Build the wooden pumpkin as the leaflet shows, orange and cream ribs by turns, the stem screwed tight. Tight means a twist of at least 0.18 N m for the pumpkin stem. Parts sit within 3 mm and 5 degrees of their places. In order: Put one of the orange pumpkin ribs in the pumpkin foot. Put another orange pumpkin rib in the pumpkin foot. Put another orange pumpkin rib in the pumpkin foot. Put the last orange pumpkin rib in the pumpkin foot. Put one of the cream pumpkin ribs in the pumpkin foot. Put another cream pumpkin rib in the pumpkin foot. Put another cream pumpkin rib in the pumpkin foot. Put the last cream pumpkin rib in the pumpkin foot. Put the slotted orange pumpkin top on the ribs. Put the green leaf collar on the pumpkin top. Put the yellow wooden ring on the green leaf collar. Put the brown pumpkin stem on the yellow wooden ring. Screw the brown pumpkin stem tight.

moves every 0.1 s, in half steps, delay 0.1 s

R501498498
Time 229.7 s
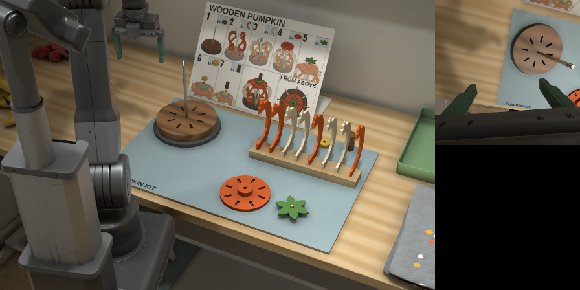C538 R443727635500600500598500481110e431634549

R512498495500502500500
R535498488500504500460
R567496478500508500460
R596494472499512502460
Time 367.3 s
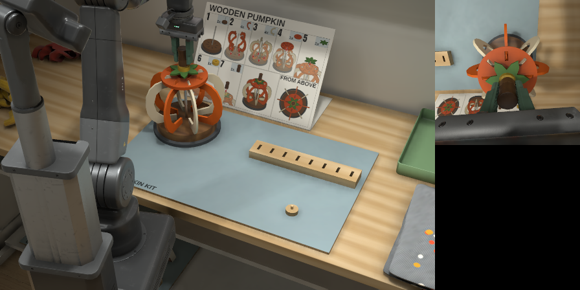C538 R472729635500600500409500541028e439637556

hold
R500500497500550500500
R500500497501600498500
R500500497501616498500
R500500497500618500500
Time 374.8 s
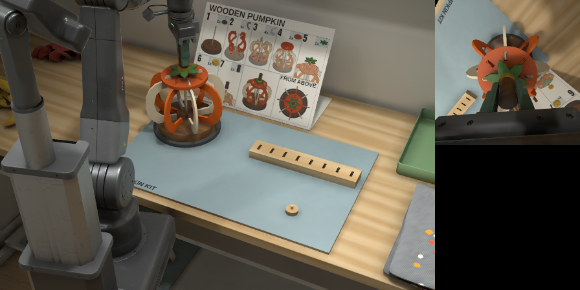C538 R472730635499600500478500598028e439637556

R500500497500620500500
R500500497500620500500
R498500499500618500500
R498500499500618500500
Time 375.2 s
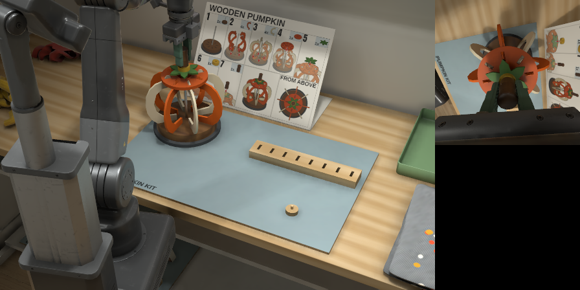C538 R472730635500600500563500578028e439636556

R498500499500618500500
R501500498500618500500
R501500498500620500500
R501500498500620500500
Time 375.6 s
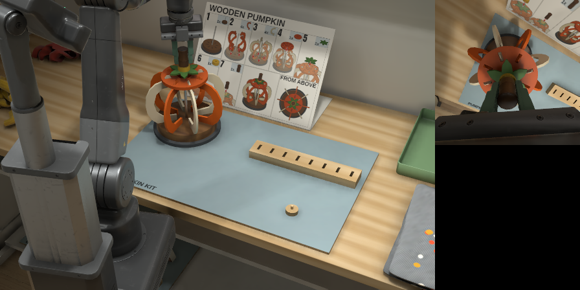C538 R472730635500600500600500499028e439636556

R501500498500618500500
R501500498500618500500
R501500498500618500500
R501500498500618500500
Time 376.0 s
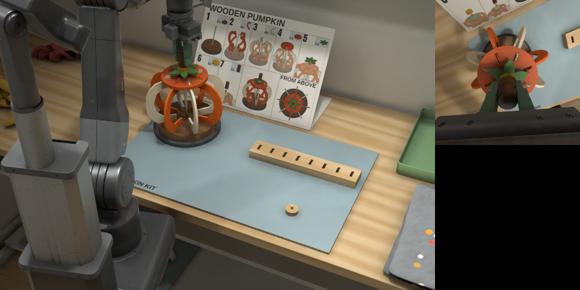C538 R472730635500600500562500421028e439636556

R501500498500620500500
R501500498500620500500
R501500498500618500500
R501500498500618500500
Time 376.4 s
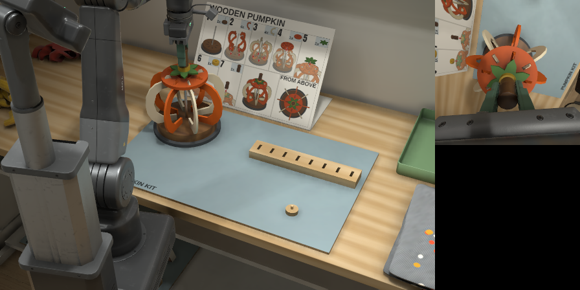C538 R472730635500600500476500403028e439637556

R501500498500618500500
R500500497500618500500
R500500497500620500500
R500500497500612500500
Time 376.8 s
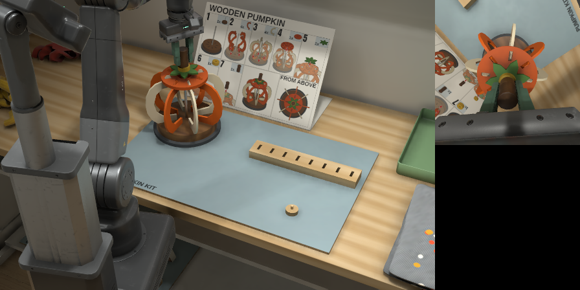C538 R472730635500600500409500458028e439637556

R500500497500568500500
R500500497500524500500
hold
hold
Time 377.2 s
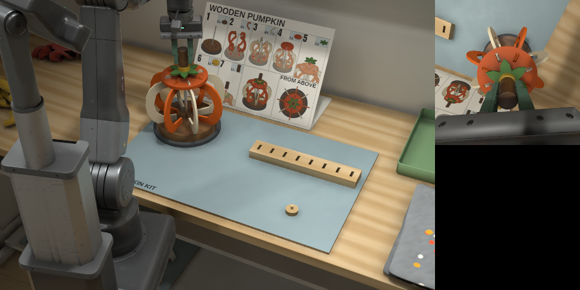C538 R472730636500600500400500499028e439637556

R500500497500500500511
hold
hold
hold
R500498500500492500500
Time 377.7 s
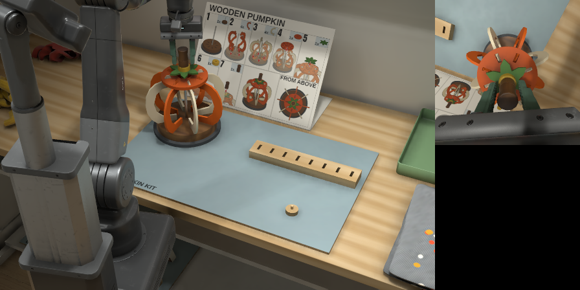C538 R472730635500600500400500499039e439637556

R498498499502456501500
R500498497502418501500
R500498497500402500500
R498498499501400498500
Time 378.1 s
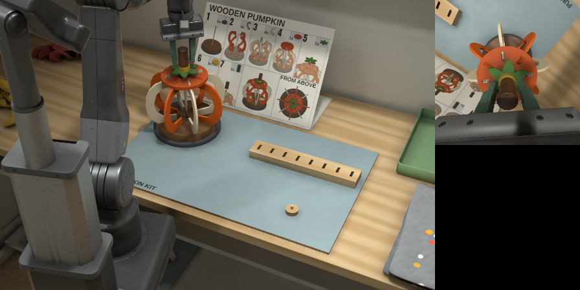C538 R472730635499600500406499467039e439637556

R498498499500398500500
R500498497500398500500
R501500498500398500500
R500500497500398500500
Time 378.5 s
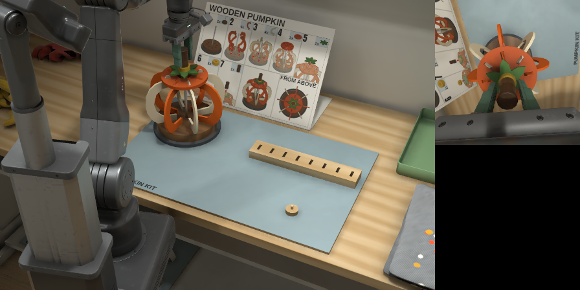C538 R472730635500600500455500411039e439637556

R498498499500398500500
R498498499500398500500
R500498497500398500500
R500500497500398500500
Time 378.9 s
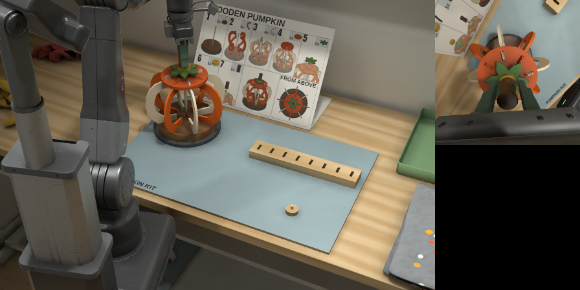C538 R472730635500600500530500405039e439637556

R498500499500398500500
R498498499500406500462
R501498498500442500500
R501498498500480500500
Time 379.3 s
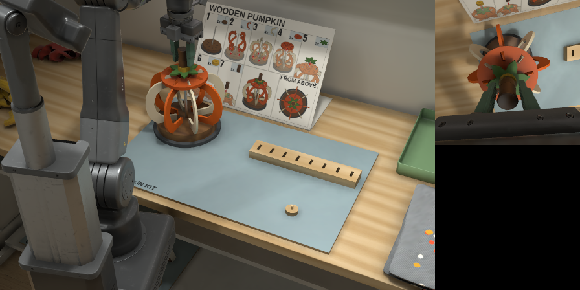C538 R472730635500600500587500451039e439637556

hold
hold
hold
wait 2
R500500497500550500500
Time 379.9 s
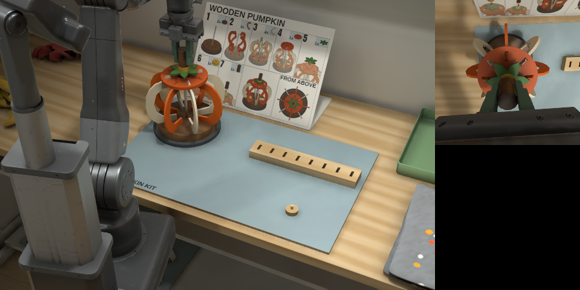C538 R472730635500600500591500459028e439637556

R500500497500600500500
R500500497500616500500
R500502497500616500500
R500502497500616500500
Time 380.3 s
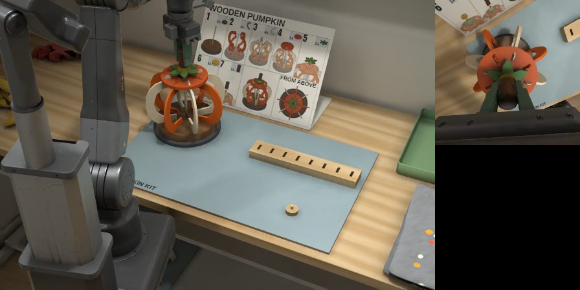C538 R472730635500600500553500415028e439637556

R500502497500618500500
R500502497500618500500
R500504497500612500500
R498504499500590500500
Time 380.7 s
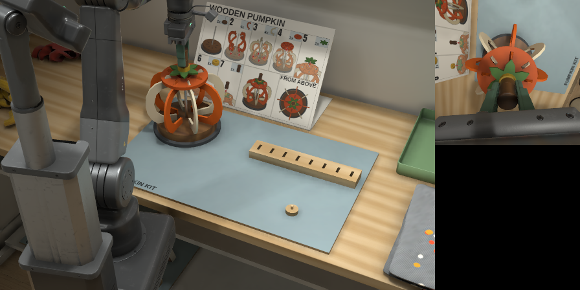C538 R472730635500600500468500405028e439637556

R498504499500564500500
R498504499500554500500
R500504497500552500500
R500502497500552500500
